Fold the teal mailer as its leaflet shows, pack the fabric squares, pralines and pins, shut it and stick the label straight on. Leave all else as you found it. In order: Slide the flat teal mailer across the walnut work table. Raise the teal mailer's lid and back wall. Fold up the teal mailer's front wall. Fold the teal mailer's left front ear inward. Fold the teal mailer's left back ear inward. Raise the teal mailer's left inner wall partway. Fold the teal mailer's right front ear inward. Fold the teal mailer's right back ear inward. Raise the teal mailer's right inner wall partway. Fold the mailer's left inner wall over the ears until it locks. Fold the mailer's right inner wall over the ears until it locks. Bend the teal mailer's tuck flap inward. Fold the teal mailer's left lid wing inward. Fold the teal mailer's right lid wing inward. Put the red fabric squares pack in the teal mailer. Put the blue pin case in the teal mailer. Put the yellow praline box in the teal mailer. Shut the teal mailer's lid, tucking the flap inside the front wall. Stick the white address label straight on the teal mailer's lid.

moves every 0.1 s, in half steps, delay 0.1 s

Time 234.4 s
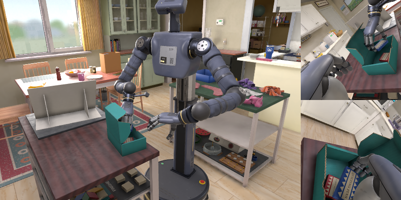C520 R466639518488599493500493400070t515505625i521590625m504591625r487590622l473587609e444608621 L507617465462591518583542463071t515496625i521410626m504410625r488409621l473409608e601589498

hold
R498498504
hold
hold
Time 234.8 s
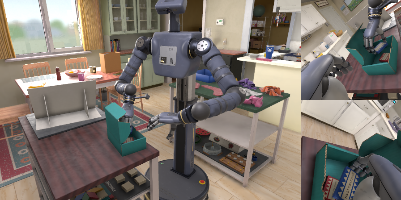C520 R466639518487599493500493400070t515505625i521590625m504591625r487590622l473587609e445608620 L507617465462591518583542463071t515496625i521410626m504410625r488409621l473409608e601589498

R499500498i499491500r502498500
hold
R498500501
hold
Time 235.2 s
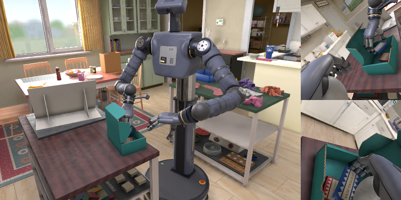C520 R466639518487599493500493400070t515505625i521590625m504591625r488590622l473587609e445608620 L507617465462591518583542463071t515496625i521410626m504410625r488409621l473409608e601589498

hold
hold
R496524498504500492500
R493548497507500486500
R493556497508500483500
